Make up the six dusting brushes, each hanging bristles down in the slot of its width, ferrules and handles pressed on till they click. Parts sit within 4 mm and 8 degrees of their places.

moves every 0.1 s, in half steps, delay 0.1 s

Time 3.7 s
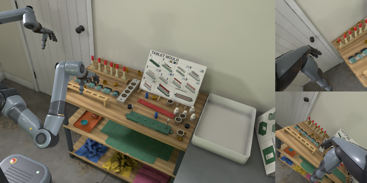C541 R443714511500600500536500593096t517487622i529606624m506607625r482607621e411725427 L364707609500600500462500407096t517513622i529394623m506393625r482393621e266671581

hold
R500494500 L500494500
R500480500e501482501 L500480500e500482500
R500464500e500464500 L500464500e500464500
R499454499e500454500 L499454499e500454500
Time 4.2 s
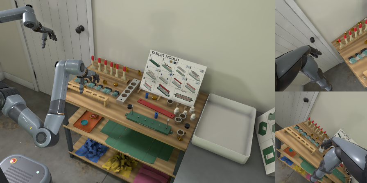C541 R444710512500600500536500593096t517487622i529606624m506607625r482607621e412724427 L364704609500600500462500407096t517513622i529394623m506393625r482393621e266670581

R499458499e499458499 L499458499e500458500
R500468500e497466497 L500468500e499466501
R500486500
L500498500
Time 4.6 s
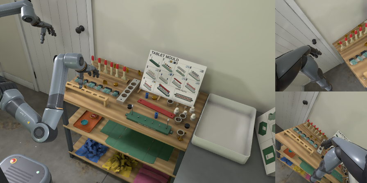C541 R443702511500600500536500593096t517487622i529606624m506607625r482607621e411715427 L364696609501600500462500407096t517513622i529394623m506393625r482393621e266661581

hold
hold
hold
B500500499
B503500492
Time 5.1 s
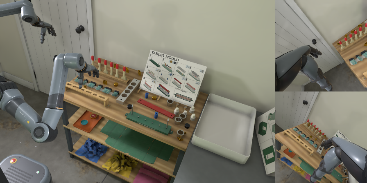C541 R443703511500600500536500593096t517487622i529606624m506607625r482607621e411715427 L364696609500600500462500407096t517513622i529394623m506393625r482393621e266660581

B509500477
B515499460
R504502501 L506504503 B519499445
L508502500 B523499436
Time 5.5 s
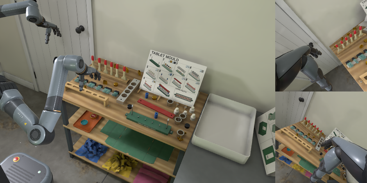C541 R446702506501600500542500591096t517487622i529606623m506607625r482607621e409714423 L373696608501600500457500410096t517513622i529394623m506393625r482393621e274660586

R504502496 B526498432
B527498429
B526498432
B523499440
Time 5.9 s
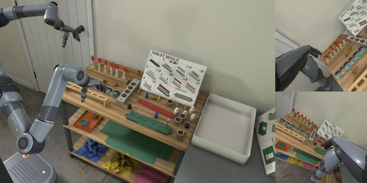C541 R456703481500600500561500579096t517487622i529606623m506607625r482607621e402715411 L408696598500600500438500422096t517513622i529394623m506393625r482393621e302660597

B519499449
R497498500 B514499461
L494498500 B509500477
R496498502 B503500491
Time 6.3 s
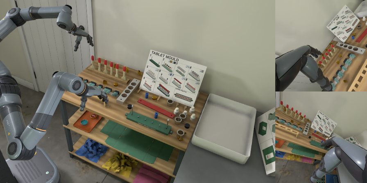C541 R459703467500600500571500570096t517487622i529606623m506607625r482607621e394715403 L427696589500600500428500431096t517513622i529394623m506393625r482393621e325660603

R496496504 L493498505 B500500489
L494498503 B499500473
R500500497 L500498497 B500500454
R502504491 L505500491 B500500441
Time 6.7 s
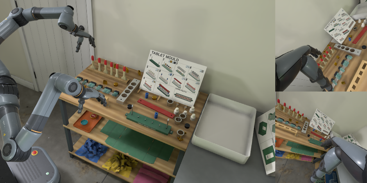C541 R456702459501600500575500566096t517487622i529606623m506607625r482607621e391714400 L431696583501600499424500435096t517513622i529394623m506393625r482393621e330660603

B500500433
L501500496 B500500429
R496496502 B500500428
B500500434
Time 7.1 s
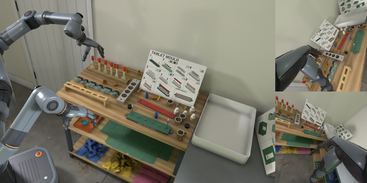C541 R447703430500600500587500549096t517487622i529606623m506607625r482607621e371715386 L448696555500600499412500452096t517513622i529394623m506393625r482393621e351660597

B500500442
B500500455
L500500503 B500500470
B500500486
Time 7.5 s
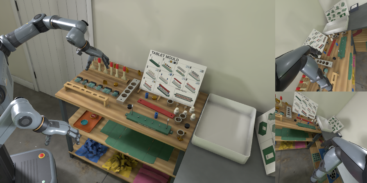C541 R435703408500600500594500535096t517487622i529606623m506607625r482607621e352715377 L456696532500600500406500466096t517513622i529394623m506393625r482393621e368660588

R502498507 L498500509
L499500507
hold
hold
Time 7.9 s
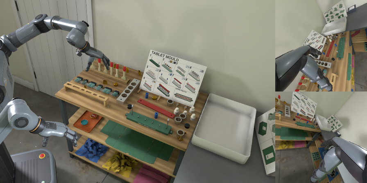C541 R434703408500600500594500534096t517487622i529606623m506607625r482607621e349714376 L456696532500600499405500468096t517513622i529394623m506393625r482393621e370660587

hold
hold
hold
hold
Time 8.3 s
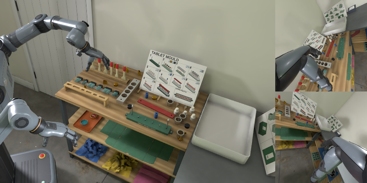C541 R434703407500600500594500534096t517487622i529606623m506607625r482607621e349714376 L456696531500600499405500468096t517513622i529394623m506393625r482393621e370660587

L499500499
L497502494494500500500
L497504489487498502500
L495508482482496505500
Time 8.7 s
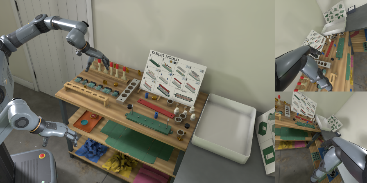C541 R434703407500600500594500534096t517487622i529606623m506607625r482607621e349714376 L456696531500600497405499467096t517513622i529394623m506393625r482393621e370661587

L493512475475494507500e502508504
L490512469469492507500e498508509
L487508464462490509500e499518513
L485506457454488512500e501524514
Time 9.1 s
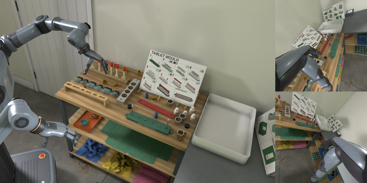C541 R434703407500600500594500534096t517487622i529606623m506607625r482607621e349714376 L454698524495597477408487464096t517513622i529394623m506393625r482393621e370663588

L485502454448484515500e499524516
L484494453443480518500e498526517
L484484453436476523500e497528519
L487476455432474527500e495532520
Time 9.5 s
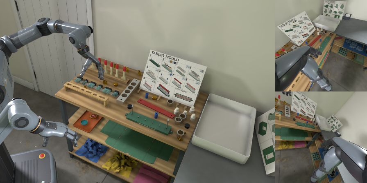C541 R434703408500600500594500534096t517487622i529606623m506607625r482607621e349714376 L451698514490583446414465463096t517513622i529394623m506393625r482393621e371668592

L491464459426470533500e494534522
L496454469422466540500e494538522
L503444481418464545500e493542523
L513436495416460550500e488542525
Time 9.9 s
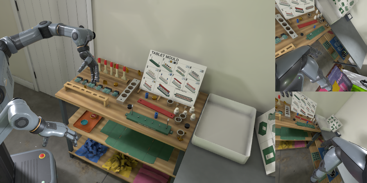C541 R434703407500600500594500534096t517487622i529606623m506607625r482607621e349714376 L448687503492534406440423478096t517513622i529394623m506393625r482393621e370675596

L522430515413458559500e486542525
L531430534409460566500e488550522
L542434558407460572500e483550525
L552446580404460578500e480552525
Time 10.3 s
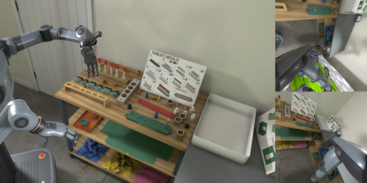C541 R434702407500600500594500534096t517487622i529606623m506607625r482607621e349714376 L455670507520474406483404523096t517513622i529394623m506393625r482393621e367684601

L560460601402464584500e481550523
L564478613402468586500e480546519
L568500622398472591500e479550516
L566518617396476589500e482552511
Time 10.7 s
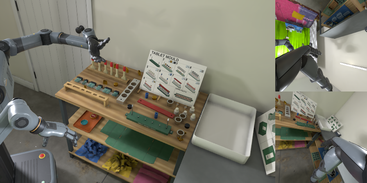C541 R434703408500600500594500534096t517487622i529606623m506607625r482607621e349715376 L470662531568450447522445581096t517513622i529394623m506393625r482393621e363693605

L564540608396482589500e487548505
L563556585398488588500e496544496
L564570561398490588500e504544487
L564580534399488589500e510542480
